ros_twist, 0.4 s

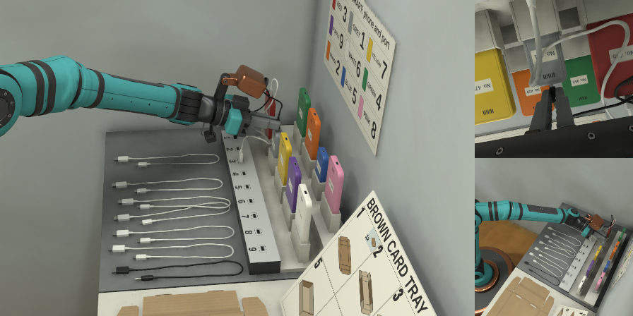R 945 3 147, 79 -54 -27, 56 83 0, 8. Base. Camera -73 -940 976, 57 60 -56, 74 -67 3

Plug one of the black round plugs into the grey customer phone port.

twist: {linear: {x: -0.001, y: -0.001, z: -0.017}, angular: {x: 0.00, y: 0.00, z: 0.00}}
gripper: {position: 0.000}
cmd_vel: {linear: {x: 0.000, y: 0.000}, angular: {z: 0.000}}
